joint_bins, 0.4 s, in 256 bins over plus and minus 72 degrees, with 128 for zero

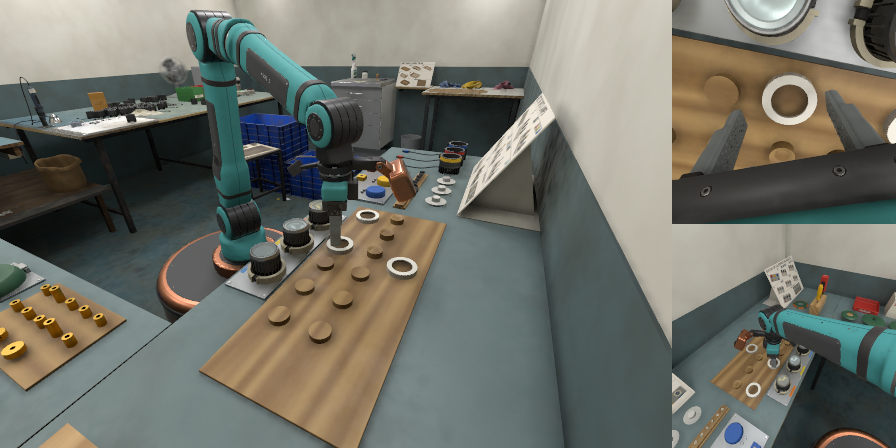R joints 43 2 108 0 69 -48, 500 -412 49, 0 0 -100, -9 100 0, 76. Camera 586 -986 391, -13 86 -49, 99 14 -2

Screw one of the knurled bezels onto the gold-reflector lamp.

128 128 128 128 128 128 177
